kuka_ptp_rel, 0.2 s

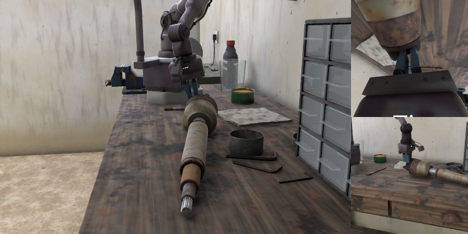R joints 28 59 -48 97 64 61 -35, 234 -357 978, 16 15 -98, -93 -32 -20, 9. Camera 626 -1290 1169, -42 87 -25, 90 43 -2

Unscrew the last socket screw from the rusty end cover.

PTP_REL {A1 1.48, A2 -0.76, A3 1.14, A4 0.50, A5 1.29, A6 0.28, A7 -1.86}
GRIP(24.0)
